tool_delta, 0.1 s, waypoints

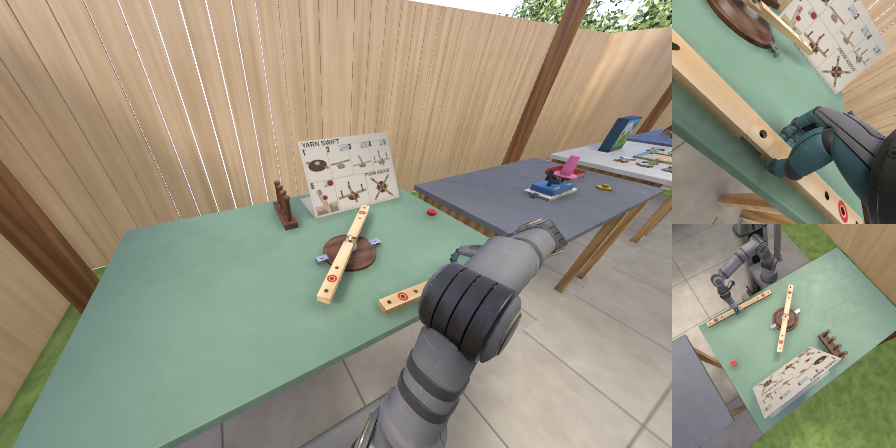R 348 453 447, 0 100 0, -40 0 92, 26, tips 12 19 104, 17 58 105, 4 59 105. Base. Camera 469, 0 55 84, 100 0 0

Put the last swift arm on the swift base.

R500500492500510500485t502524492i500483494m500492497 B500500500
